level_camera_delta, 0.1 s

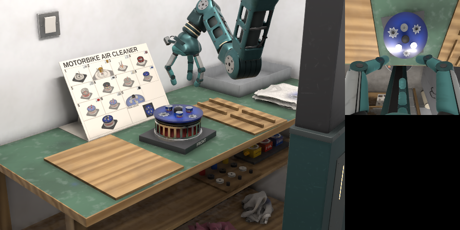R 47 506 1659, 0 100 0, 96 0 28, 69, tips 0 -43 153, 37 21 152, -37 21 152. Base. Camera 1541, 0 36 93, 100 0 0

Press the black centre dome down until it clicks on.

done
